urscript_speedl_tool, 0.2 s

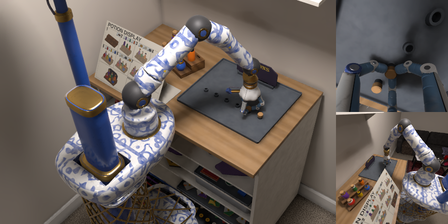R 266 1391 1367, 2 100 0, 58 -1 82, 19, tips 0 -19 132, 14 7 131, -14 9 132. Base. Camera 1409, -5 71 70, 100 7 0

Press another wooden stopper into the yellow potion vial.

speedl(in_tool([0.026, -0.005, -0.072, 0.00, 0.00, 0.00]), a=5)
rq_move(248)
set_thumb([0.000, 0.000, 0.000])
set_index([0.000, 0.000, 0.000])
set_middle([0.000, 0.000, 0.000])
set_base([0.000, 0.000, 0.00])
